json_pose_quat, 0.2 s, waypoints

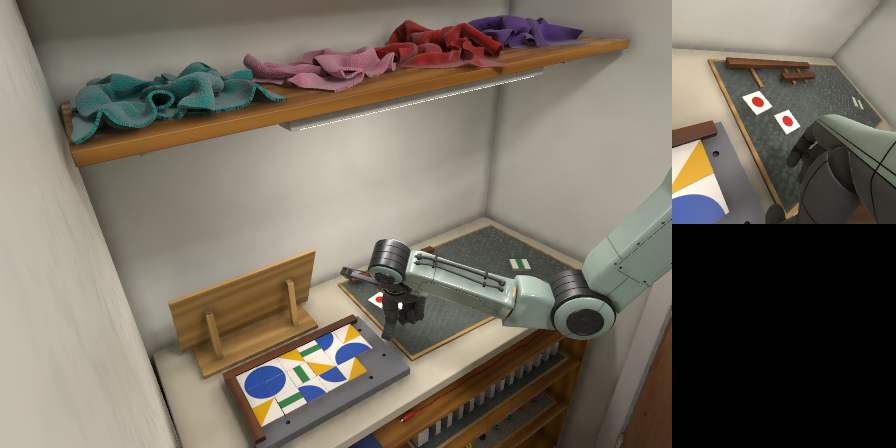R 481 345 61, -9 15 -99, 52 -84 -17, 34, tips 21 19 135, 21 93 136, 8 52 89, -14 49 80. Camera -152 783 769, 79 -38 -48, -46 -89 -6
{"arm": {"position": [0.481, 0.345, 0.061], "rotation": [0.083, -0.958, -0.272, 0.023], "gripper": 0.034, "thumb": [0.021, 0.019, 0.135], "index": [0.021, 0.093, 0.136], "middle": [0.008, 0.052, 0.089], "ring": [-0.014, 0.049, 0.080]}}

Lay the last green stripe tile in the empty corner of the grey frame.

{"arm": {"position": [0.503, 0.222, 0.062], "rotation": [0.070, -0.956, -0.285, 0.018], "middle": [0.008, 0.053, 0.089], "ring": [-0.014, 0.049, 0.079]}}
